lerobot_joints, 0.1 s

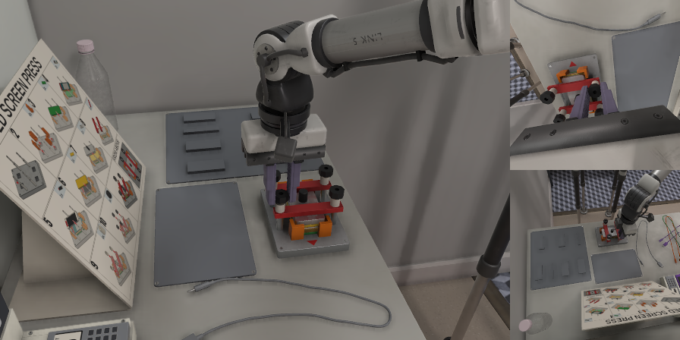R joints -76 106 107 120 84 67 -147, 634 142 834, 0 0 -100, 96 29 0, 21. Torso joints 624. Base. Camera 619 706 1268, 8 -82 -57, -100 -10 0
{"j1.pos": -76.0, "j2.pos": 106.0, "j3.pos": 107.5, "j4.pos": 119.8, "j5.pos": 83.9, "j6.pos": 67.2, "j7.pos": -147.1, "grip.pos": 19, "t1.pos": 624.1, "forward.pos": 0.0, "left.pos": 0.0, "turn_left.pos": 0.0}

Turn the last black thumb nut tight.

{"j1.pos": -76.2, "j2.pos": 105.1, "j3.pos": 106.9, "j4.pos": 119.8, "j5.pos": 84.5, "j6.pos": 68.2, "j7.pos": -119.0, "grip.pos": 10, "t1.pos": 624.1, "forward.pos": -0.1, "left.pos": 0.1, "turn_left.pos": 0.0}
